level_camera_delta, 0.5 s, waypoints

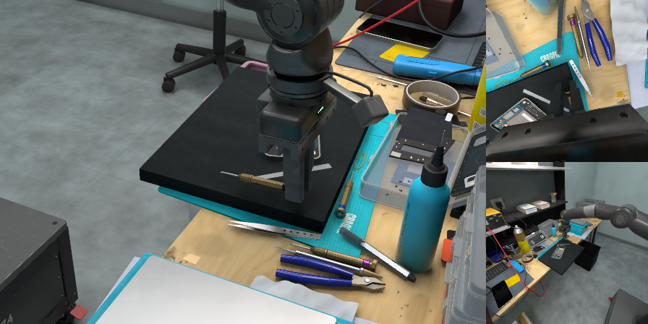R 82 478 644, 7 100 -3, -45 1 -89, 13. Camera 532, 2 57 82, 100 -4 0

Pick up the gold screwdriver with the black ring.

R507444499471501445498
